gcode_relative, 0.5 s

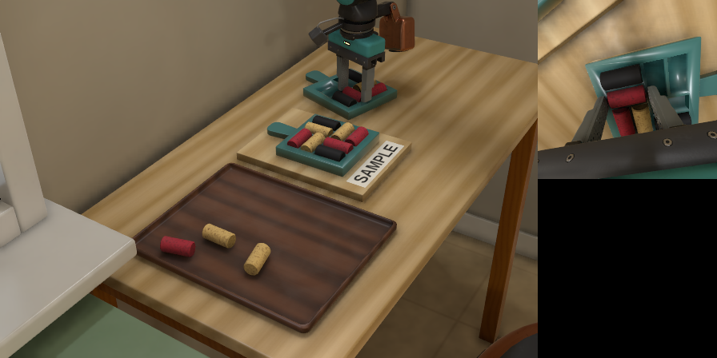R 565 -391 34, 0 0 -100, 81 -59 0, 55. Camera 350 905 729, 24 -79 -57, -96 -27 -4

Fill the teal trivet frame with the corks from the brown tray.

G91 G1 X20.4 Y62.3 Z50.9 A0.1 B0.1 C3.3 S62.2
